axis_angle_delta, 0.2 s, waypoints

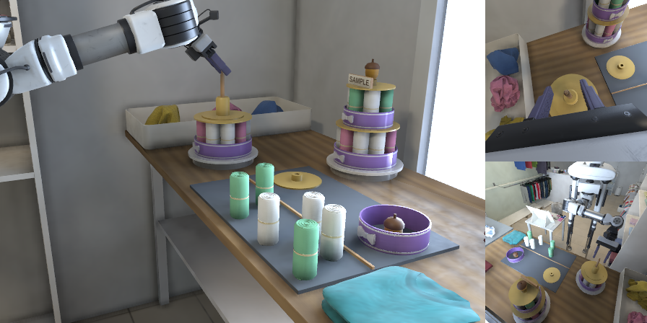R 895 133 279, 63 -24 -74, -35 -94 2, 52. Base. Camera 33 -964 449, 62 72 -31, 76 -65 0

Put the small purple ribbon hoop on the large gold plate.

position: -0.3 -3.4 2.6; rotation: -0.17 0.69 0.71 0.7; gripper: 2.4
